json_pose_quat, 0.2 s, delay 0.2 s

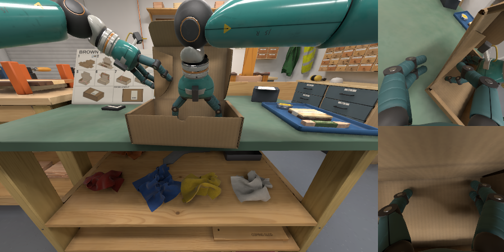R 568 -25 871, 40 -6 -92, -9 -100 3, 115, tips 0 -67 145, 12 65 146, -12 66 146. L 632 87 980, 31 -74 -59, -75 -57 33, 58, tips 0 40 146, 12 -36 146, -12 -36 146. Base. Head 0 24. Camera 195 0 1012, 91 0 -40, 0 -100 0
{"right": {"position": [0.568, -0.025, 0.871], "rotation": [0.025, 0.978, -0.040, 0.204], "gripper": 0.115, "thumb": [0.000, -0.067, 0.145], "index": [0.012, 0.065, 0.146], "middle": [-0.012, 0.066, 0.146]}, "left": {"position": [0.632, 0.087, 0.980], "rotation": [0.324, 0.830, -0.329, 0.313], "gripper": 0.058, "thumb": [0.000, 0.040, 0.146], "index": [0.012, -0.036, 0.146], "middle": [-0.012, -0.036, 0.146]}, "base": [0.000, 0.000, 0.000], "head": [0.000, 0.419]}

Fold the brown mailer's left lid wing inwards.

{"right": {"position": [0.569, -0.026, 0.856], "rotation": [0.023, 0.979, -0.039, 0.201], "gripper": 0.100, "thumb": [0.000, -0.065, 0.146], "index": [0.012, 0.064, 0.146], "middle": [-0.012, 0.053, 0.149]}, "left": {"position": [0.603, 0.126, 0.981], "rotation": [0.346, 0.785, -0.399, 0.325], "gripper": 0.054, "thumb": [0.000, 0.035, 0.145]}, "head": [0.000, 0.417]}
